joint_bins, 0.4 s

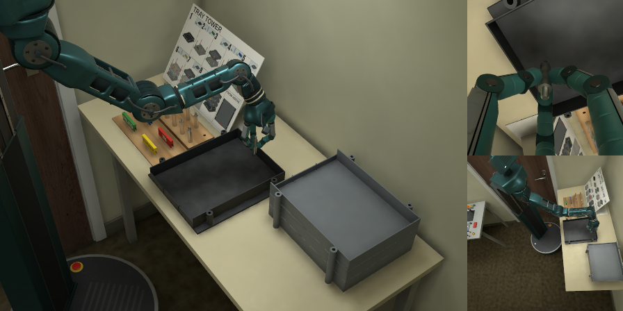R joints -28 38 65 -26 -76 -139, 578 213 143, -6 -3 -100, -97 23 5, 9, tips 0 -13 152, 11 6 152, -11 7 152. Torso joints 747. Base. Camera 650 -1141 1363, -7 73 -68, 100 10 0

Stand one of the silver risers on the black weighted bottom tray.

161 137 98 168 181 65 0 128 128 128 128 128 128 128 128 128 128 128 128 128
